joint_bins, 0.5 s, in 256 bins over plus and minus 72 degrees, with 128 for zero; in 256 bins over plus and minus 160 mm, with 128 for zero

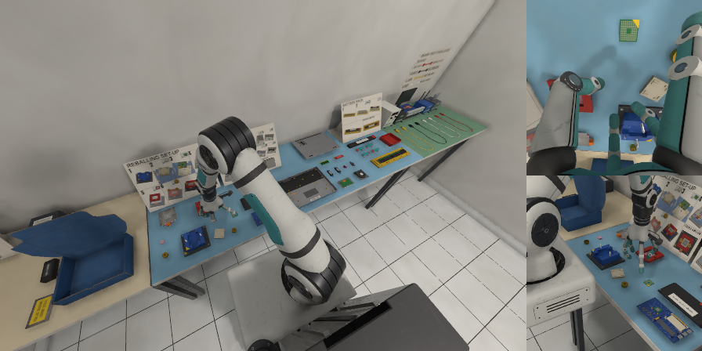R joints -25 44 108 5 25 -112, 524 223 76, 3 6 -100, -66 75 2, 58, tips 0 -37 146, 113 -37 129, 22 30 146, -22 30 146, -113 -37 129. Torso joints 775. Base. Camera 14 159 916, 59 -25 -77, -39 -92 0

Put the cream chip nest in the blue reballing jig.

116 123 144 120 121 134 95 128 127 128 129 128 127 128 129 128 128 129 128 127 128 127 128 128 128 128
